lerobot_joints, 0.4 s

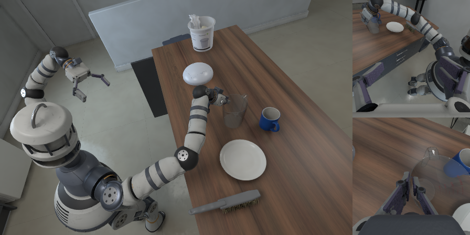R joints 117 42 88 62 68 71 -141, 640 -382 117, 63 -24 -74, -31 -95 5, 6. L joints 152 48 81 91 -15 -79 153, 296 75 330, -12 -81 -58, -97 -2 23, 120. Torso joints 428. Camera 40 -602 826, 44 44 -78, 52 -83 -17
{"right_j1.pos": 117.1, "right_j2.pos": 41.8, "right_j3.pos": 88.2, "right_j4.pos": 62.2, "right_j5.pos": 68.1, "right_j6.pos": 71.4, "right_j7.pos": -140.8, "right_grip.pos": 5, "left_j1.pos": 152.0, "left_j2.pos": 48.3, "left_j3.pos": 81.0, "left_j4.pos": 90.6, "left_j5.pos": -14.6, "left_j6.pos": -78.7, "left_j7.pos": 152.7, "left_grip.pos": 100, "t1.pos": 428.2}

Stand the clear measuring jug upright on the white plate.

{"right_j1.pos": 118.2, "right_j2.pos": 41.7, "right_j3.pos": 88.4, "right_j4.pos": 61.7, "right_j5.pos": 68.6, "right_j6.pos": 72.3, "right_j7.pos": -141.6, "right_grip.pos": 0, "left_j1.pos": 152.0, "left_j2.pos": 48.3, "left_j3.pos": 81.0, "left_j4.pos": 90.6, "left_j5.pos": -14.6, "left_j6.pos": -78.7, "left_j7.pos": 152.7, "left_grip.pos": 100, "t1.pos": 428.3}
